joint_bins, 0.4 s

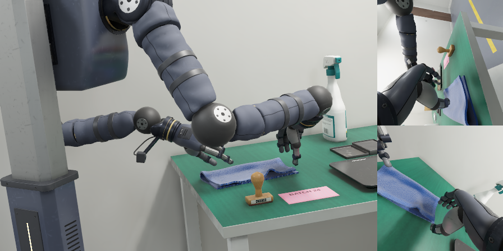R joints -17 35 27 94 87 -75 -74, 382 -415 58, 16 18 -97, 64 73 24, 58, tips 15 10 125, 21 83 125, 4 83 126, -13 83 122, -28 86 109. L joints 7 -1 -76 95 3 -32 -45, 251 -279 66, 59 -43 -69, 38 89 -24, 38, tips 15 -10 125, 15 -83 126, 7 -43 74, -10 -40 66, -21 -39 59. Torso joints 787. Camera -1058 -1084 508, 81 55 -22, 54 -83 -10

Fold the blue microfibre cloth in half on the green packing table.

115 138 151 144 141 114 140 153 128 128 128 128 128 128 128 128 128 128 128 128 128 128 128 103 138 155 163 99 114 142 99 128 128 128 128 128 128 128 128 128 128 128 128 128 128 128 128
